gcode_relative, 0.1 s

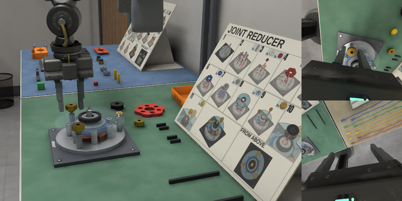R 517 -351 370, 0 0 -100, 0 -100 0, 110. L 421 206 81, 0 0 -100, 99 14 0, 36. Base. Camera 480 -656 398, 15 93 -34, 99 -16 1

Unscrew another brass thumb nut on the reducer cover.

T2 G91 G1 X0.0 Y0.0 Z0.0 A0.0 B0.0 C-11.3 S36.4
